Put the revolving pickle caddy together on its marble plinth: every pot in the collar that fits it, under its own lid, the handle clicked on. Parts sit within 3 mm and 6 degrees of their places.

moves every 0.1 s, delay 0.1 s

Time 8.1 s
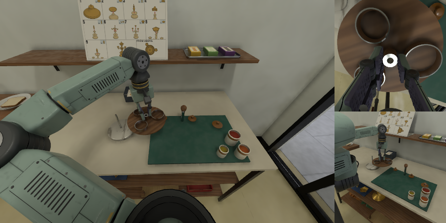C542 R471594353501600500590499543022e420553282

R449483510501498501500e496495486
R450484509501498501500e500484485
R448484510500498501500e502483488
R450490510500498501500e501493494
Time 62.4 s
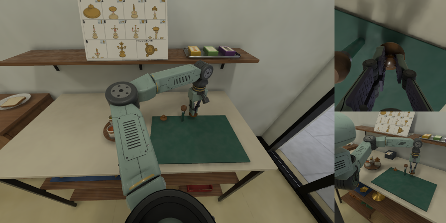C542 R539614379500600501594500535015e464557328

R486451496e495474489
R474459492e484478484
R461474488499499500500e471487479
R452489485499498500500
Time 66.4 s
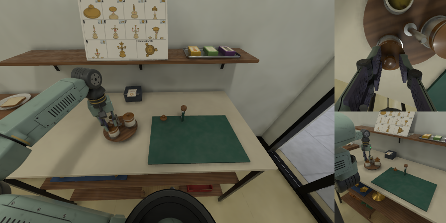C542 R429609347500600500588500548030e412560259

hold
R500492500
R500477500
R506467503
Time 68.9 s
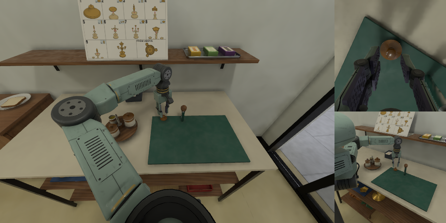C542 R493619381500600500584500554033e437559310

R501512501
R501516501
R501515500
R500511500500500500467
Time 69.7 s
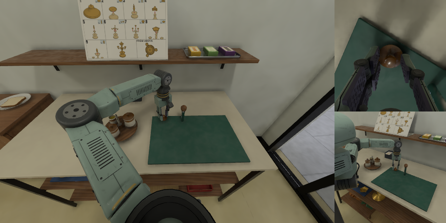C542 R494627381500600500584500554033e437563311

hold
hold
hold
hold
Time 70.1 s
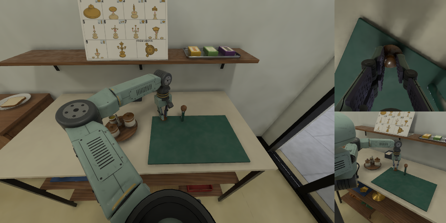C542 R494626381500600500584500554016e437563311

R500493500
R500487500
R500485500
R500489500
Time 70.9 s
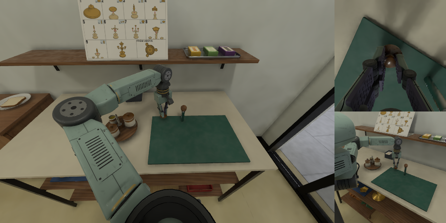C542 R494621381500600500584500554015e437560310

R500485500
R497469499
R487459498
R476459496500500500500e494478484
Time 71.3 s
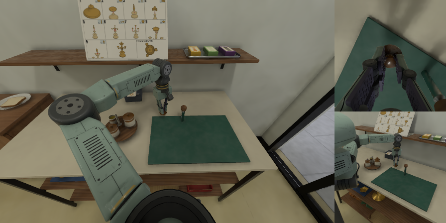C542 R492612381500600500584500554015e437557310

R463467494500499500500
R453477492500498500500
R448485491
R447489491500499500500
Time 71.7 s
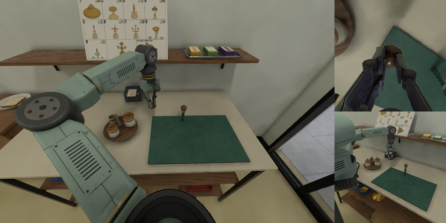C542 R475599378500600500583499555015e432550301

R448490491500498500500
R448490491499498501500
R445490490499498501500
R446490490
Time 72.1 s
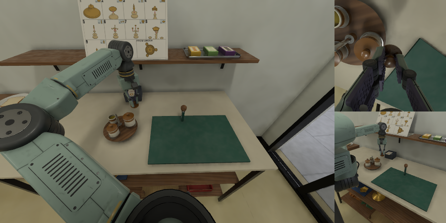C542 R452594374500600500582500557015e425550290

R446491491500498500500
R448496491500498501500
R455510492
R464524494
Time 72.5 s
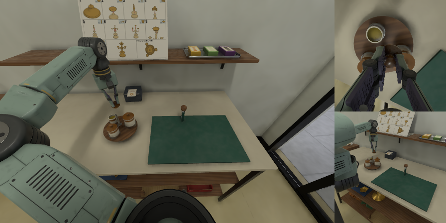C542 R429592370500600500581500559015e421550283

R479529497
R491526498
R499514500
hold
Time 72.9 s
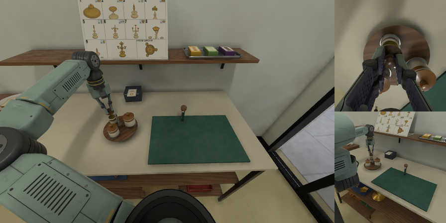C542 R421603368500600500581500559015e418556280

R500500500
hold
R500501500
R500506501
R500512501
R501513500
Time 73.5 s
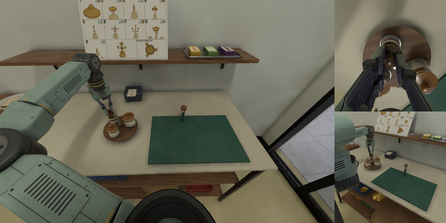C542 R421604369500600500581500559015e418557280

R501511500
R500510500
R500509500
R500505500
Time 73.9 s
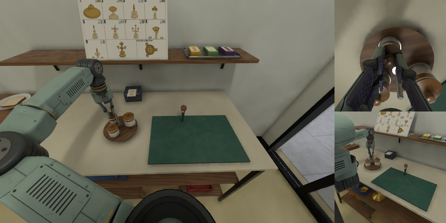C542 R422609369500600500581500559015e417560279

hold
hold
R500501500500499500514
hold
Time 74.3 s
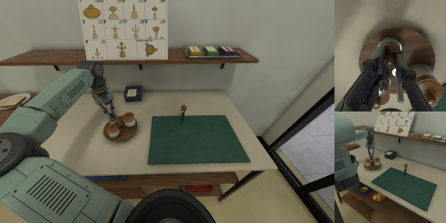C542 R422611369500600500581500559015e417560279

hold
hold
hold
hold
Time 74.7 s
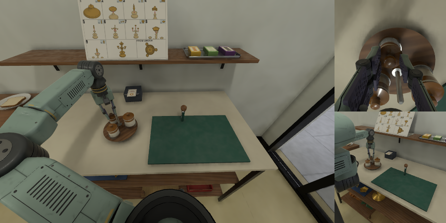C542 R422611369500600500580500560030e417560279

R500492500
R500478500
R505467501500500500522
R515462501
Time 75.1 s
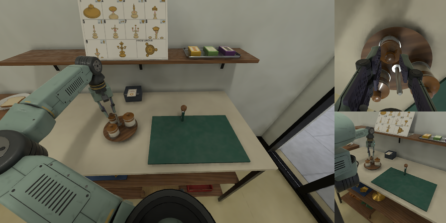C542 R422605369500600500580500560030e417558279

R529470503
R543485504
R552497504
R555500505
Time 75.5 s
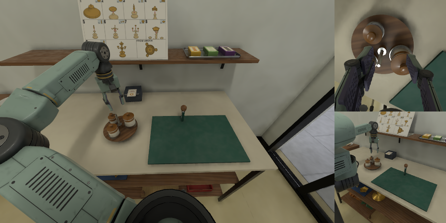C542 R436595370500600500580500560052e420552282

R554500505e510492515
R554500505
R553500504
R553500505
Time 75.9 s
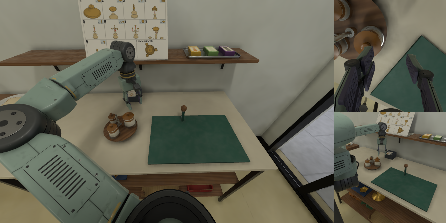C542 R460595372499600500580501560052e425549289

R553500505
R554500505
R554501505
R553501505
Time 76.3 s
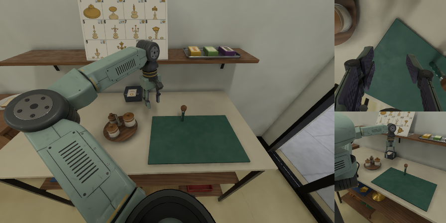C542 R483595374499600500580501560052e432547299

R553500504
R554499504
R553500505
R551500505
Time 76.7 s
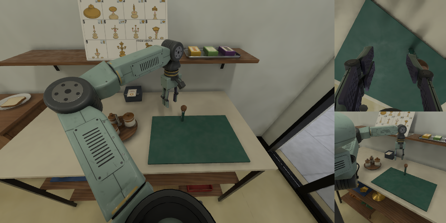C542 R506595376499600500580501560052e443545310

R543503504
R529509502
R514510501e507501505
R504505501
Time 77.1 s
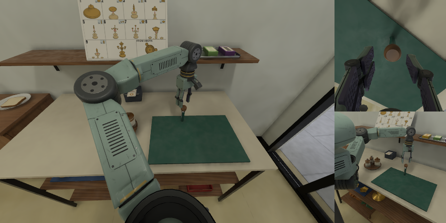C542 R522597377499600499580501560052e454545318

hold
hold
hold
R500510499
R501520499
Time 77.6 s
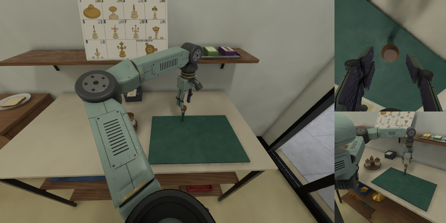C542 R523598377500600500580500560052e454545319

R500523500
R500519500500501500460
R500512500500501500460
R500504500501500500460
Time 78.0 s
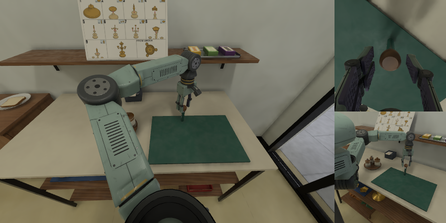C542 R523606377500600500580501560051e453549320

R500500500501500500460
R500500500500500500462
R500500500
hold
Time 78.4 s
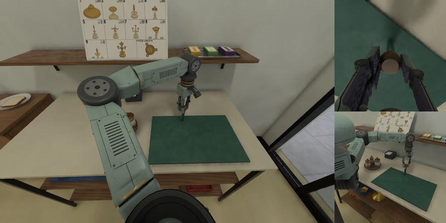C542 R523607377500600500581500559032e453549320

hold
hold
R500489500
R500478500
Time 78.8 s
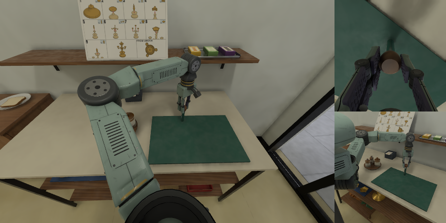C542 R523607377500600500580500559032e453549320

R500475500
R500481500
R500489500
R500496500
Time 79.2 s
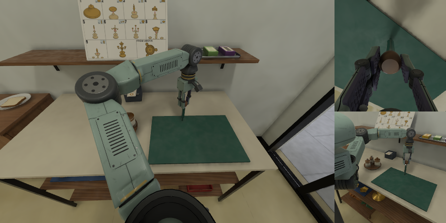C542 R523598377500600500580500559032e454545319

hold
hold
R486495497
R470490494
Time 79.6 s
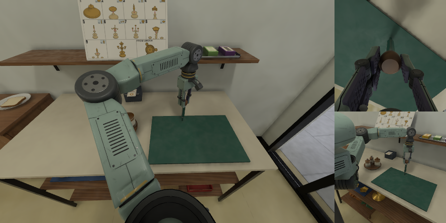C542 R522597377500600500581500559032e454545319

R456486492
R450483491
R448483490
R447482490
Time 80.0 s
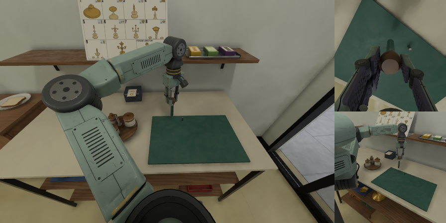C542 R503591373500600501580500559032e443544309

R446482490
R446482490e479495470
R446483490e481495470
R448482490
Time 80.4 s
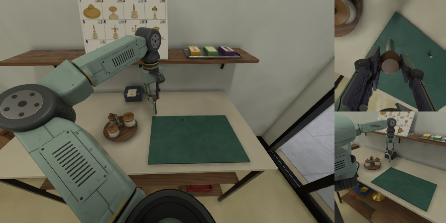C542 R480583369500600501581500559032e433542296

R447483490
R447483490
R447483491
R446482491
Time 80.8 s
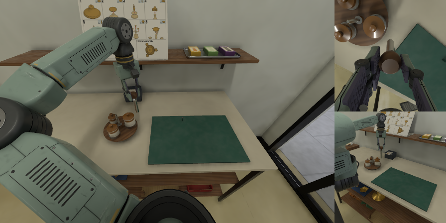C542 R457576365500600500581500559032e426542285

R448484490
R452488491
R467501494
R481513497
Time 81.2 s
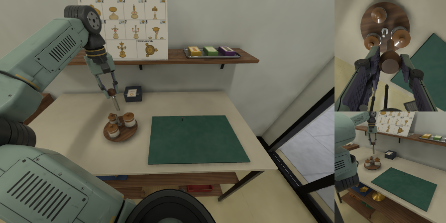C542 R436570361500600500580500559032e423542278

R493513499
R498504500
hold
hold
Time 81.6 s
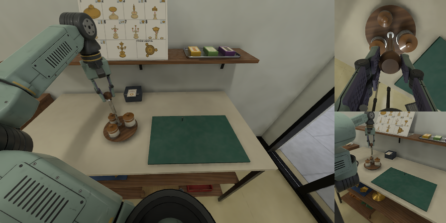C542 R432574361500600500580500559032e421544276

R501506500
R502511499
R501512499
R501511500
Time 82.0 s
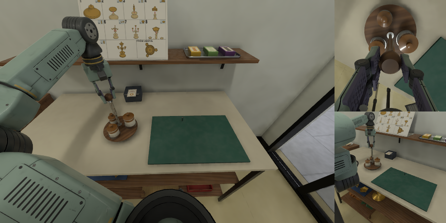C542 R433577360499600500580500559032e420545276

R501515500
R500521500e496507496
R500527500
R500530500
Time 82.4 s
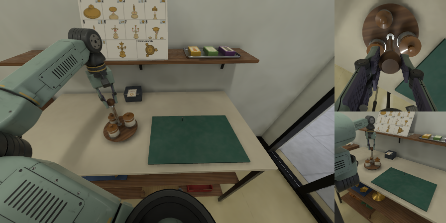C542 R433585360499600500581501559032e419548275

R500528500
R500522500
R501512500
R501504500
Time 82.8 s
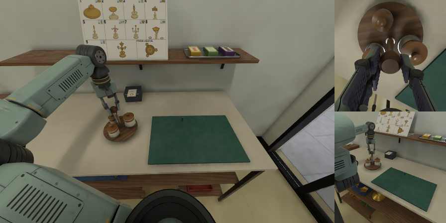C542 R433596360499600500580500559032e417553274

hold
hold
R501505500
R501509500
R501510500
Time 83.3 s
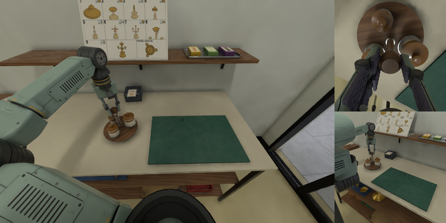C542 R433596361499600500580501559032e416554274

R500512500
R500513500
hold
hold
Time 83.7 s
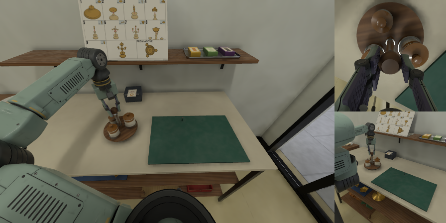C542 R433597361499600501580500560032e416555274

hold
R501503500
R501497500
R501496500
hold
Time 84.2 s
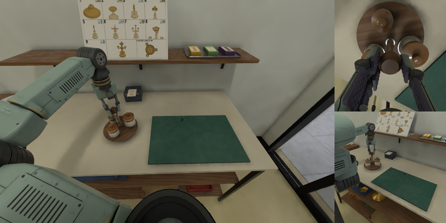C543 R433597360500600500580500560031e416554273

hold
R501498500500500500520
hold
R501488499
R500476499
